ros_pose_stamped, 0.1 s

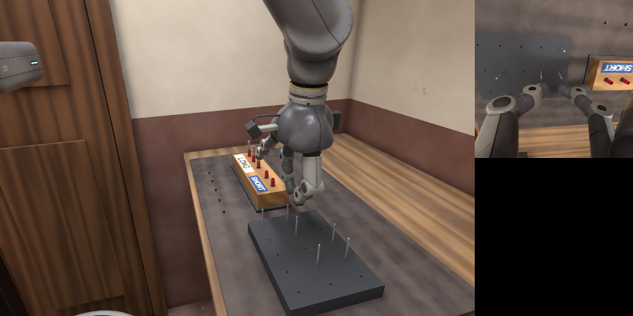R 624 -163 127, 0 12 -99, 2 99 12, 13, tips 0 -19 176, 30 124 157, 0 17 178, -30 125 156. Camera 399 -584 397, 24 89 -40, 96 -27 -3
pose: {position: {x: 0.6241, y: -0.1633, z: 0.1270}, orientation: {x: -0.012, y: -0.998, z: -0.062, w: 0.000}}
gripper: {position: 0.0125}
thumb: {thumb_x: 0.0000, thumb_y: -0.0191, thumb_z: 0.1755}
index: {index_x: 0.0303, index_y: 0.1243, index_z: 0.1573}
middle: {middle_x: 0.0000, middle_y: 0.0167, middle_z: 0.1778}
ring: {ring_x: -0.0303, ring_y: 0.1251, ring_z: 0.1565}

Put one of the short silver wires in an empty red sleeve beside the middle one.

pose: {position: {x: 0.6204, y: -0.2119, z: 0.1209}, orientation: {x: -0.012, y: -0.998, z: -0.061, w: -0.001}}
gripper: {position: 0.0127}
thumb: {thumb_x: 0.0000, thumb_y: -0.0193, thumb_z: 0.1755}
index: {index_x: 0.0303, index_y: 0.1242, index_z: 0.1574}
middle: {middle_x: 0.0000, middle_y: 0.0168, middle_z: 0.1777}
ring: {ring_x: -0.0303, ring_y: 0.1251, ring_z: 0.1564}
